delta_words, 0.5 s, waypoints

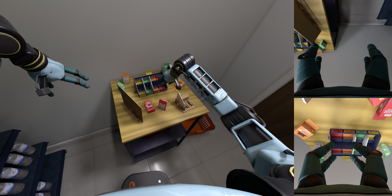R 117 438 504, -20 86 47, -92 0 -40, 36, tips 19 -26 131, 19 27 131, -19 26 131, -19 -26 131. L -311 283 299, -6 94 33, -95 4 -30, 112, tips 19 66 131, 19 -66 131, -19 -66 131, -19 66 131. Base. Camera 575, 0 77 64, 100 0 0

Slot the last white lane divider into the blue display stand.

R right 100 down 18 near 87 tipaway 1 ccw 3 tipright 2t500500500i500500500m500500500r500500500 L right 1 tipaway 0i500500500m500500500
